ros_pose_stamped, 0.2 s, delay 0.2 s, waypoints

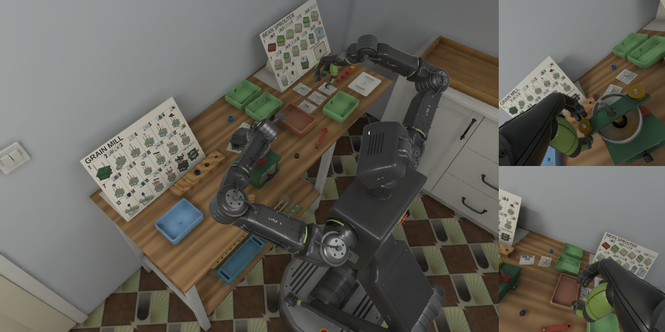R 439 -317 317, 4 26 -97, 98 -18 -1, 33, tips 15 23 125, 24 71 125, 6 71 125, -10 41 66, -21 39 60. L 502 58 204, 0 0 -100, -100 1 0, 34, tips 16 -22 124, 24 -71 125, 6 -71 125, -10 -40 65, -22 -39 60. Base. Camera -87 681 1287, 40 -43 -81, -75 -66 -1
right_pose: {position: {x: 0.4392, y: -0.3173, z: 0.3170}, orientation: {x: -0.761, y: -0.636, z: -0.099, w: 0.086}}
right_gripper: {position: 0.0327}
right_thumb: {thumb_x: 0.0148, thumb_y: 0.0230, thumb_z: 0.1246}
right_index: {index_x: 0.0238, index_y: 0.0706, index_z: 0.1253}
right_middle: {middle_x: 0.0063, middle_y: 0.0709, middle_z: 0.1251}
right_ring: {ring_x: -0.0098, ring_y: 0.0406, ring_z: 0.0659}
right_little: {little_x: -0.0210, little_y: 0.0387, little_z: 0.0597}
left_pose: {position: {x: 0.5018, y: 0.0580, z: 0.2043}, orientation: {x: 0.704, y: -0.710, z: 0.000, w: 0.001}}
left_gripper: {position: 0.0336}
left_thumb: {thumb_x: 0.0155, thumb_y: -0.0225, thumb_z: 0.1240}
left_index: {index_x: 0.0236, index_y: -0.0711, index_z: 0.1254}
left_middle: {middle_x: 0.0065, middle_y: -0.0710, middle_z: 0.1251}
left_ring: {ring_x: -0.0101, ring_y: -0.0399, ring_z: 0.0655}
left_little: {little_x: -0.0216, little_y: -0.0388, little_z: 0.0595}
base: {forward: 0.0000, left: 0.0000, turn_left: 0.000}

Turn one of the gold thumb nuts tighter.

right_pose: {position: {x: 0.4393, y: -0.3175, z: 0.3170}, orientation: {x: -0.758, y: -0.639, z: -0.099, w: 0.086}}
right_gripper: {position: 0.0326}
right_thumb: {thumb_x: 0.0153, thumb_y: 0.0236, thumb_z: 0.1245}
right_index: {index_x: 0.0241, index_y: 0.0709, index_z: 0.1252}
right_middle: {middle_x: 0.0063, middle_y: 0.0701, middle_z: 0.1252}
right_ring: {ring_x: -0.0099, ring_y: 0.0407, ring_z: 0.0652}
right_little: {little_x: -0.0207, little_y: 0.0387, little_z: 0.0597}
left_pose: {position: {x: 0.5011, y: 0.0575, z: 0.2041}, orientation: {x: 0.702, y: -0.712, z: -0.001, w: 0.001}}
left_gripper: {position: 0.0274}
left_thumb: {thumb_x: 0.0145, thumb_y: -0.0265, thumb_z: 0.1240}
left_index: {index_x: 0.0236, index_y: -0.0661, index_z: 0.1254}
left_middle: {middle_x: 0.0065, middle_y: -0.0660, middle_z: 0.1251}
left_ring: {ring_x: -0.0102, ring_y: -0.0399, ring_z: 0.0651}
left_little: {little_x: -0.0216, little_y: -0.0388, little_z: 0.0597}
base: {forward: 0.0001, left: 0.0007, turn_left: 0.000}
